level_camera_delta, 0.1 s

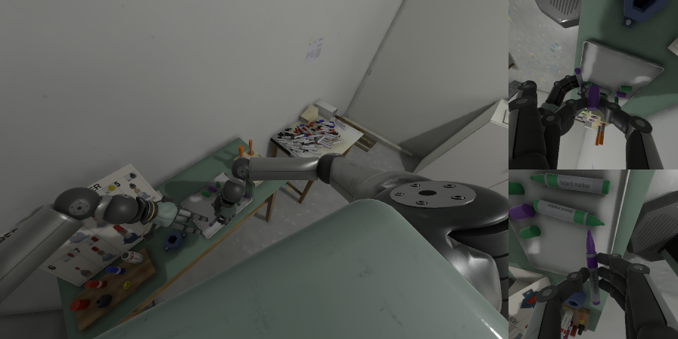R -145 725 267, -33 94 -1, 75 26 -60, 9, tips 0 -14 144, 23 13 146, 0 13 146, -23 13 146. L -249 623 232, 42 87 27, -78 19 59, 11, tips 0 15 144, 23 -87 141, 0 -13 146, -23 -83 144. Base. Camera 806, 0 82 57, 100 0 0

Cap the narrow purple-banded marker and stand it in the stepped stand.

R510494490481546513491t500526485i500486494m500486494r500486494 L506497511500501500490t500474486i500500500m500539475r500495496 B500500500
